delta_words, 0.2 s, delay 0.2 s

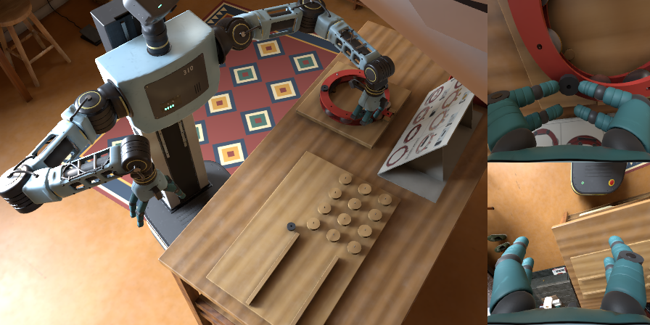R -304 1034 620, 0 100 0, 78 0 62, 112, tips 19 -66 131, 19 66 131, -19 66 131, -19 -66 131. L 329 1195 1016, -1 100 0, 72 1 70, 21, tips 19 19 109, 19 -19 109, -19 -15 107, -19 15 107. Base. Camera 1248, -6 81 58, 100 7 0

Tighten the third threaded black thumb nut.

R right 0 tipaway 0t500500500r500500500 L left 21 near 5 cw 67 close 15t500498499i500505497m500500500r500500500 B500500500
